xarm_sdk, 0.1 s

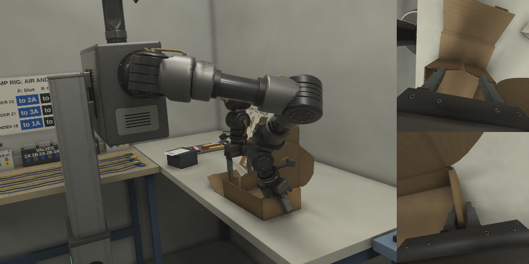R 506 -202 27, 44 0 -90, 5 -100 2, 19. L 481 44 85, 0 0 -100, 100 7 0, 78. Base. Camera -185 -1114 540, 39 90 -21, 91 -41 -7
right.set_servo_cartesian([505.9, -201.9, 27.2, 178.6, -26.4, 3.6])
right.set_gripper_position(148)
left.set_servo_cartesian([481.1, 44.2, 85.1, -180.0, 0.0, 94.0])
left.set_gripper_position(601)
base.move(0.0, 0.0, 0.0)

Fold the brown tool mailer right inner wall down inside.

right.set_servo_cartesian([507.3, -196.5, 21.8, 177.4, -29.0, 3.7])
right.set_gripper_position(199)
left.set_servo_cartesian([477.9, 43.8, 72.6, -180.0, 0.0, 93.9])
left.set_gripper_position(620)
